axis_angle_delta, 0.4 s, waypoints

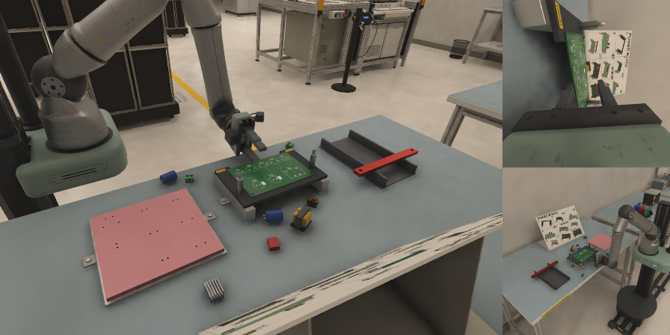R 423 -317 61, -1 -99 -17, 0 -17 99, 44. Base. Camera 70 -850 460, 43 70 -56, 86 -51 2

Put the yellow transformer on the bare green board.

position: 0.1 -0.1 0.0; gripper: 5.2
base: 0.0 0.0 0.0
